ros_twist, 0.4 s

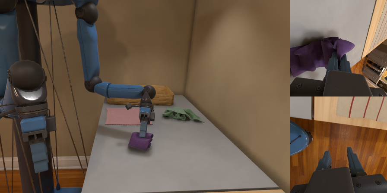R 403 -351 983, 22 -9 -97, 74 -63 23, 40. L 477 110 873, 20 -64 -74, 21 -71 67, 9. Base. Camera 809 -650 1306, -38 88 -28, 91 42 6

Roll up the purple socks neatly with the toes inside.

right_twist: {linear: {x: 0.000, y: 0.000, z: 0.000}, angular: {x: 0.00, y: 0.00, z: 0.00}}
right_gripper: {position: 0.040}
left_twist: {linear: {x: -0.068, y: 0.094, z: -0.063}, angular: {x: -0.56, y: -0.25, z: 0.65}}
left_gripper: {position: 0.034}
cmd_vel: {linear: {x: 0.000, y: 0.000}, angular: {z: 0.000}}
